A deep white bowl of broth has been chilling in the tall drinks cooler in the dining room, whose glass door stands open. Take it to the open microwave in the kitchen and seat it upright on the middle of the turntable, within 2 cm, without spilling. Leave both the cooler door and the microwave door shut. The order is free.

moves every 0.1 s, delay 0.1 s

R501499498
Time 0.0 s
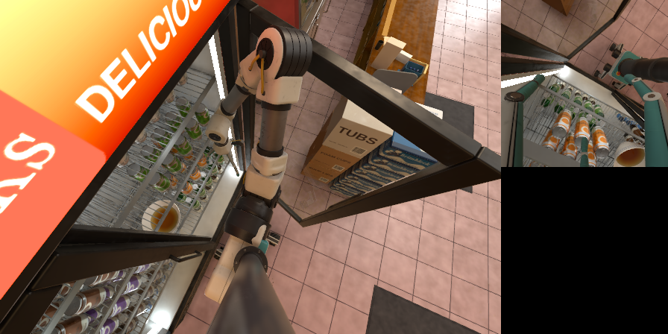C569 R470728341500600500460500408175t500404700i583548700m417548700e517579337 E434569

B498502500
B492506500
B483512500
B474519500
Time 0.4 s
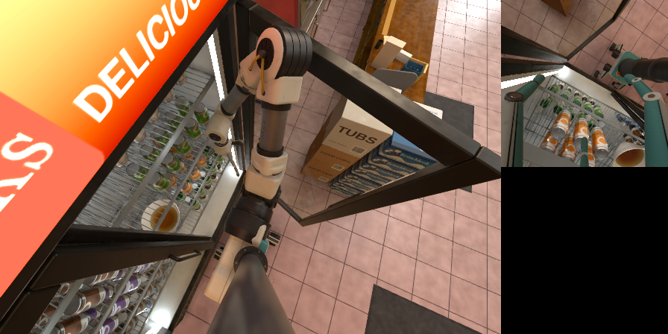C569 R470728340500600499460499408175t500404700i583548700m417548700e517579336 E434569

R501497494 B467525501
B461530501
B455534501
B450536500
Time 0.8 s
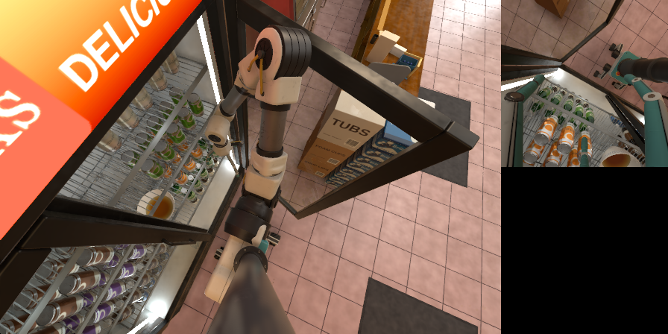C570 R469728338500600499460500408175t500404700i583548700m417548700e514578337 E434569

B447538500
B445539501
B445540501
B446539501
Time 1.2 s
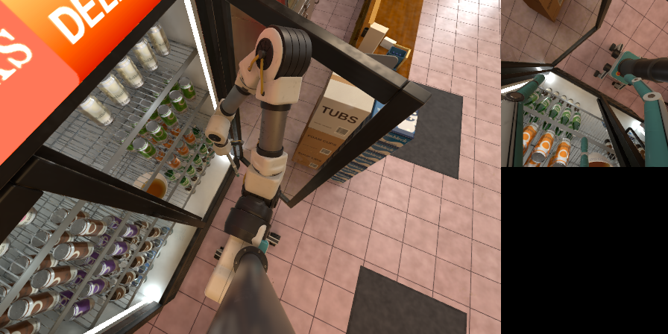C569 R469728340500600500460500408175t500404700i583548700m417548700e514579340 E434569

B448538500
B452536500
B457532501
B463527501
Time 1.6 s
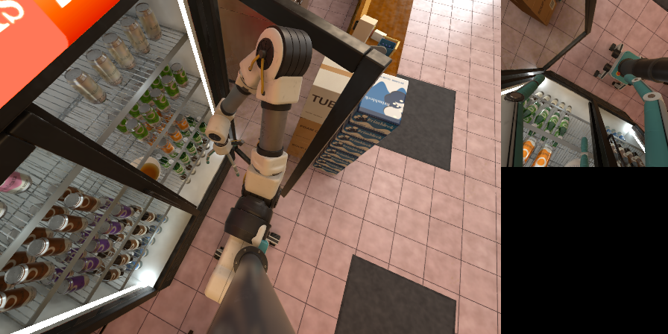C569 R469728341500600500460500408175t500404700i583548700m417548700e515579341 E434569

B469522500
B477517500
B485511500
B493505500
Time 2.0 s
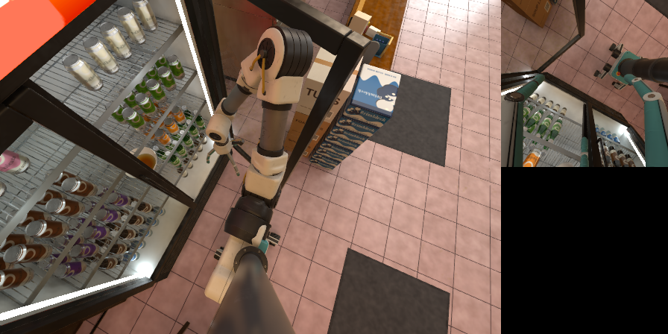C569 R470728343500600500460500408175t500404700i583548700m417548700e517580341 E434569

B494501498
B487501493
B476503487
B465504482
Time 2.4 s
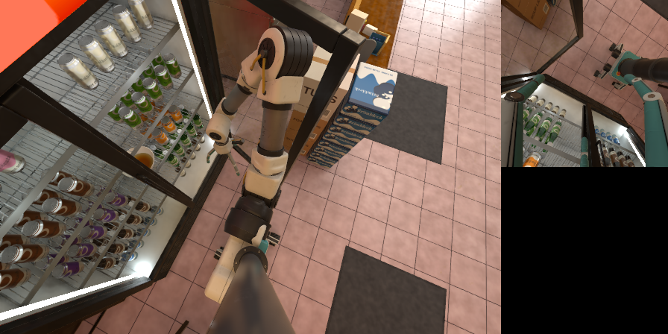C569 R471729341500600499460499408175t500404700i583548700m417548700e518580338 E434569

B455506478
B446507474
B440508470
B436508468
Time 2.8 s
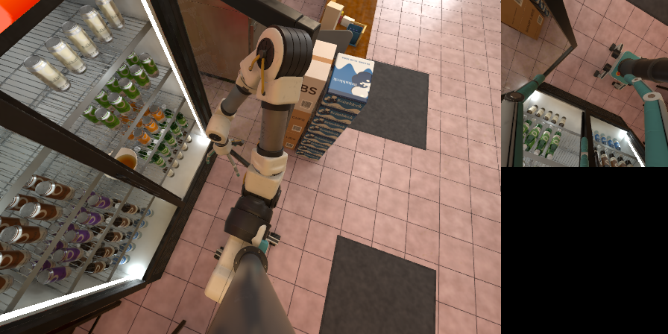C569 R470728340500600500460500408175t500404700i583548700m417548700e513579338 E434569

B434508467
B433507466
B435508467
B438508469
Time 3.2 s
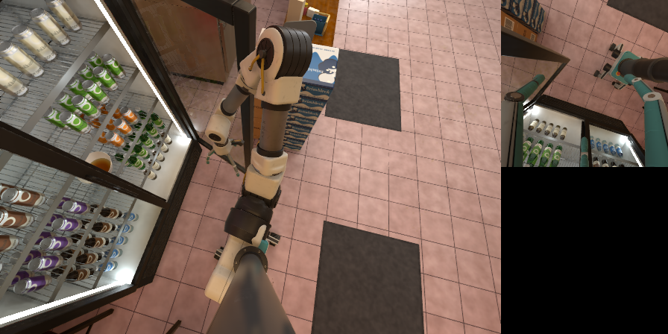C569 R469728341500600500460500408175t500404700i583548700m417548700e512579339 E434569

B443507471
B449506474
B458505478
B467504483
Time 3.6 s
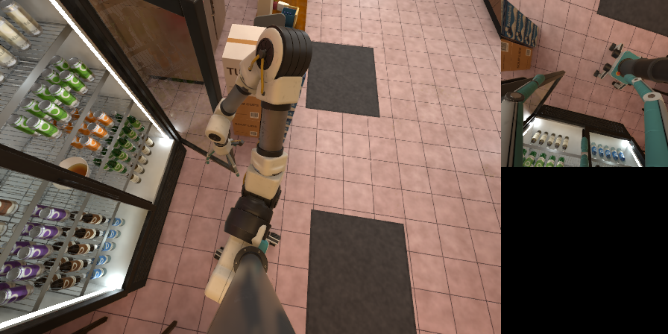C569 R469728341500600500460500408175t500404700i583548700m417548700e512579339 E434569

B478502489
B489501494
hold
hold
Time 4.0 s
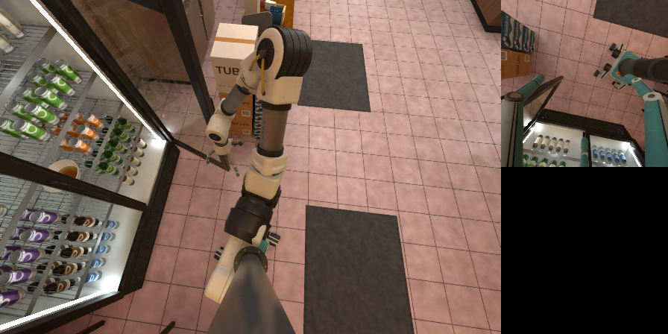C569 R469728341500600500460500408175t500404700i583548700m417548700e516579338 E434569

hold
hold
hold
hold
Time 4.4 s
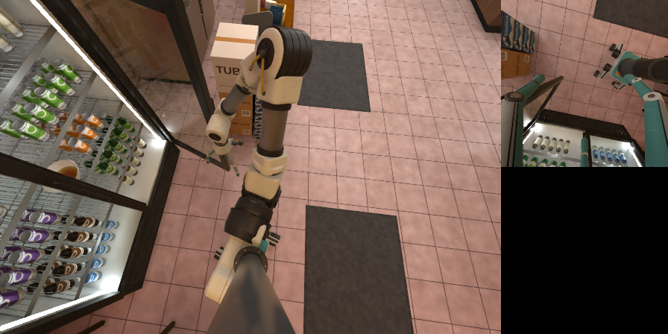C569 R470728341500600500460500408175t500404700i583548700m417548700e517579338 E434569

R500502498e503506503
R500508498e503512503
R501516498e503519503
R501523498e502526503
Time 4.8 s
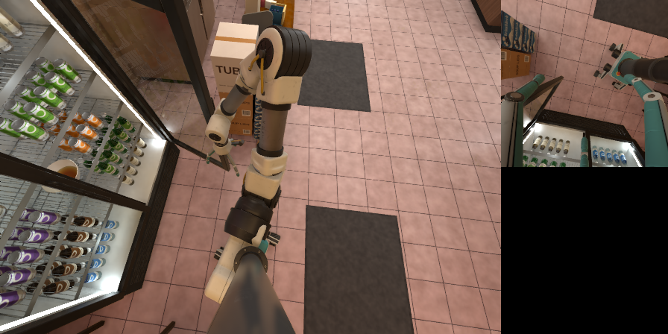C569 R470728341500600500460500408175t500404700i583548700m417548700e516578338 E434569

R501529499e500530505
R500532499e498532506
R500532499e498533506
R500530498e500532505
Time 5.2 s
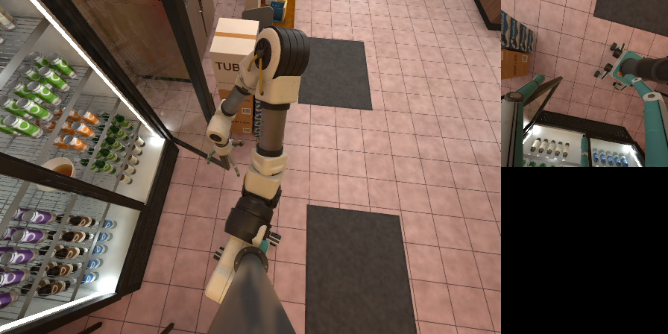C569 R470730341500600500460500408175t500404700i583548700m417548700e516578338 E434569

R500527498e503531503
R501526498e504531503
R501527499e503531504
R501526499e504530504
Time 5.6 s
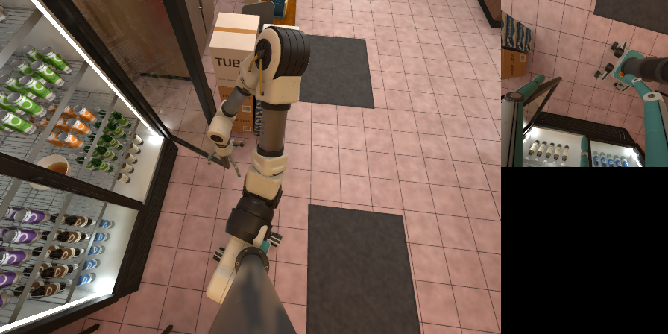C569 R471730340500600500460500408175t500404700i583548700m417548700e516578338 E434569

R500527499e502530504
R500526498e503530503
R500526498e503530503
R500525498e504530503
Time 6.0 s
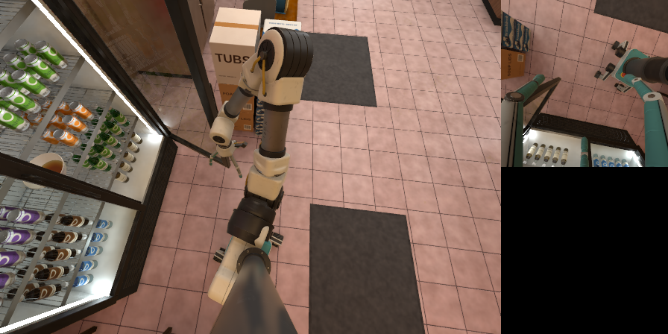C569 R473730339500600500460500408175t500404700i583548700m417548700e518579338 E434569

R500525499e503530503
R500525499e504529503
R501525499e503530503
R501524498e504529502
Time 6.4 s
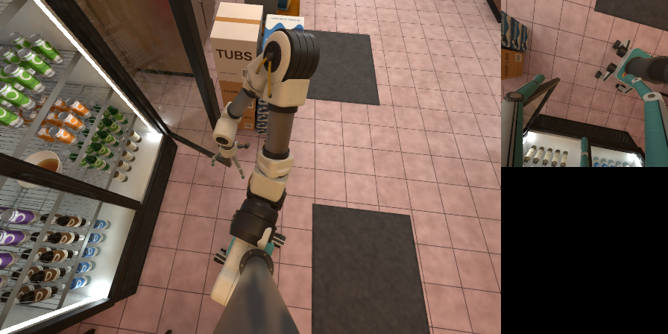C569 R476730338500600500460500408175t500404700i583548700m417548700e521579336 E434569

R501521498e508528500
R501515498e510523499
Re510515499
hold
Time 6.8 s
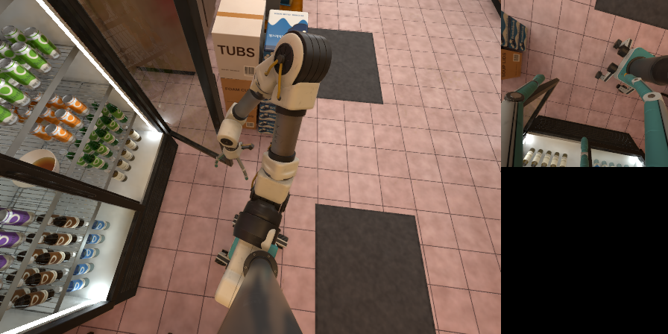C569 R481729336500600500460500408175t500404700i583548700m417548700e527578334 E434569

hold
hold
R500500499
R499500499
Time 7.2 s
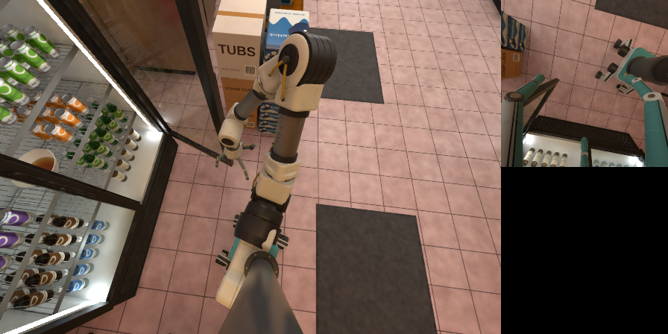C569 R481728336500600500460500408175t500404700i583548700m417548700e528579333 E434569

R497500499500499501500
R494500500499499503500
R489501501499497506500e513510510
R484502502498496509500e517513513
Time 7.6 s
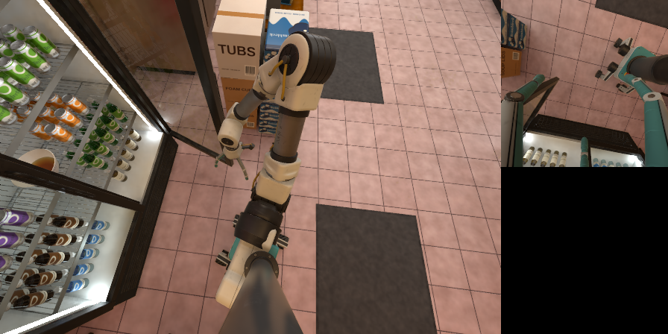C569 R480728336498600499461499408175t500404700i583548700m417548700e529579334 E434569

R479503503498495512500e520516515
R473503504498494515500e524521519
R468502507499493518500e528525521
R464501509500492521500e531530523
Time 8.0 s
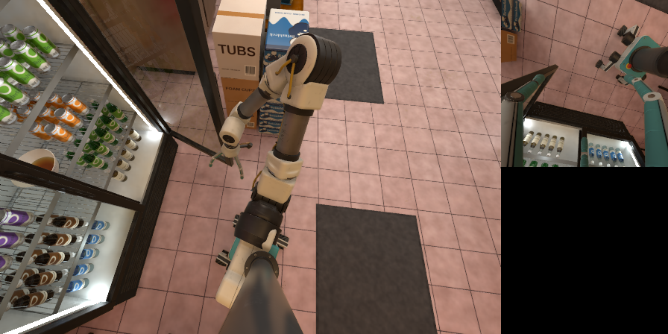C569 R472729337485599496467491406175t500404700i583548700m417548700e534583337 E434569

R459501511501491523500e533536525
R456500512502490525500e534542527
R453498515504490527500e535548528
R451497517507491528500
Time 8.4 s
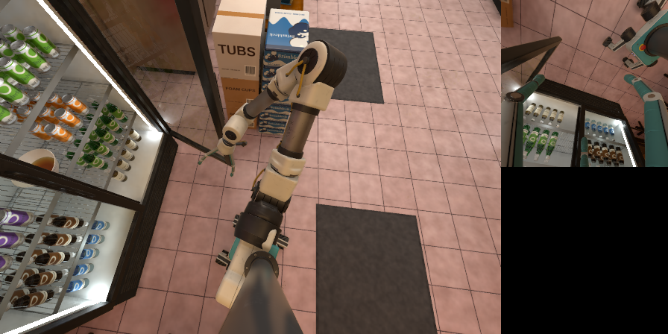C569 R457729341462592494480485403175t500404700i583548700m417548700e543593344 E434569

R450496518509491529500
R448496520512492529500
R448496520514493528500e525572528
R448497521516494527500e517574527
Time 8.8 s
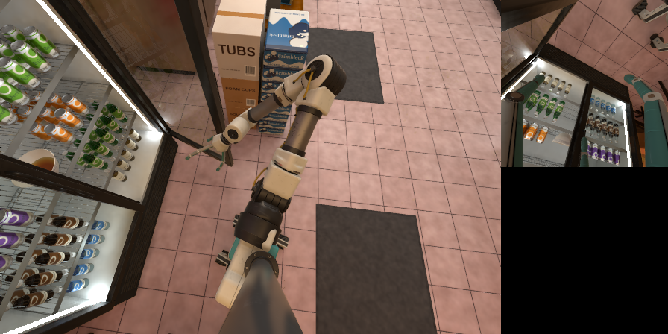C569 R439727348435576497494491401175t500404700i583548700m417548700e552610353 E434569

R449499520518496526500e511578526
R448500519521498524500e504584524
R448501515522499522500e496586521
R448503512524500519500e488583519
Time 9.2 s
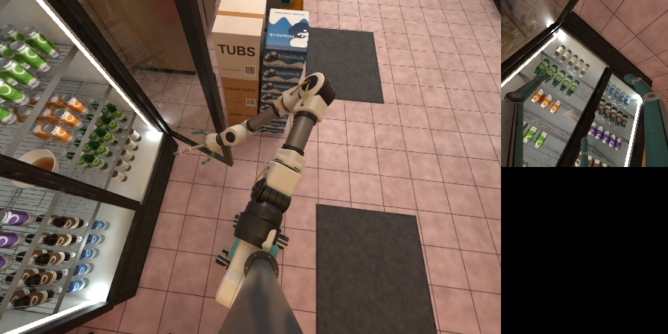C569 R421726355417555506499509400175t500404700i583548700m417548700e555633361 E434569

R448505507525501516500
R448507502526502514500
R448508496526503511500e460575509
R448508490527503508500e454569506
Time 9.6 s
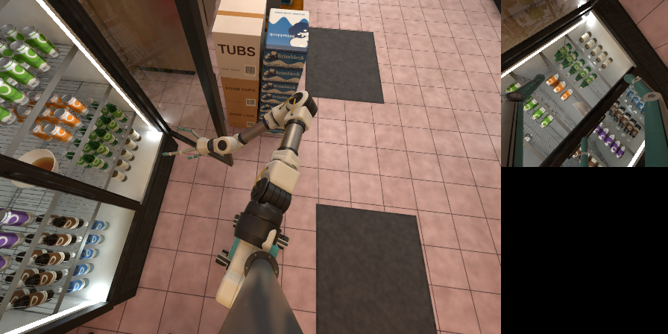C569 R404727359408536518495535406175t500404700i583548700m417548700e550659367 E434569

R448507483527503504500e448562503
R448507476527503501500e442557499
R450506471527503499500e439551496
R452503466527503498500e437545493
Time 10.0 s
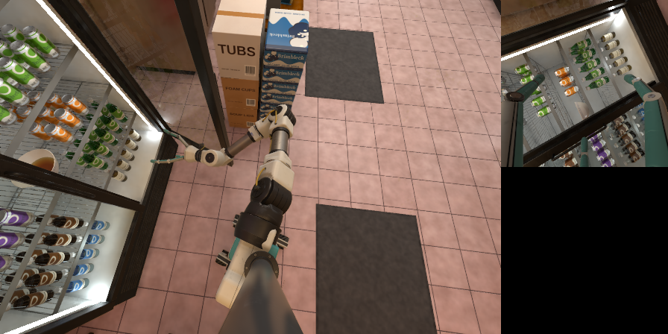C569 R387729355408524530490560421175t500404700i583548700m417548700e534681368 E434569

R454501463527502496500e436538490
R457498460527502495500e437532487
R460496458527501494500e438526485
R463494456526501493500e440520484
